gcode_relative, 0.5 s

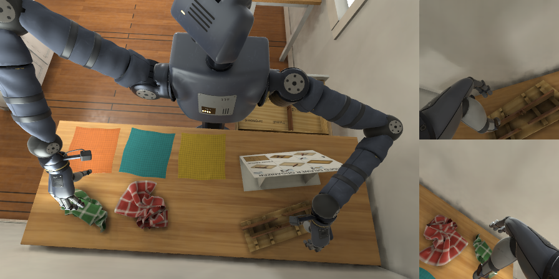R 415 -448 498, 0 0 -100, 100 0 0, 96, tips 15 -12 123, 21 106 124, 4 106 125, -13 107 122, -28 104 102. L 527 372 388, -1 0 -100, -94 -33 1, 54, tips 15 -12 124, 24 -80 125, 6 -82 125, -10 -40 66, -21 -39 59. Base. Camera 431 -12 1202, -30 -1 -95, -6 100 1

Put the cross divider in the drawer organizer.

T2 G91 G1 X0.0 Y-0.2 Z-81.6 A-0.1 B-0.5 C0.5 S37.6
T2 M100 (thumb) 0.0 -1.6 0.2
T2 M100 (index) -0.2 4.3 0.1
T2 M100 (middle) 0.0 6.1 0.0
